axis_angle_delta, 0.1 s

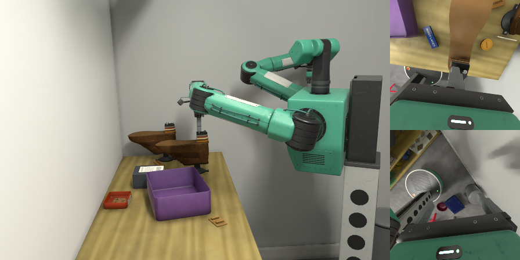R 169 -552 1142, 0 0 -100, 0 -100 0, 110. L 640 -98 1013, 1 -1 -100, 48 -88 1, 0. Base. Camera -155 1554 1469, 43 -87 -24, -90 -44 -4

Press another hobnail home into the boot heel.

right position: 0.2 0.0 -0.1; rotation: -0.32 0.93 0.20 0.1
left position: -0.1 -0.1 -1.6; rotation: 0.48 0.85 -0.22 0.7
base: 0.0 0.0 0.0
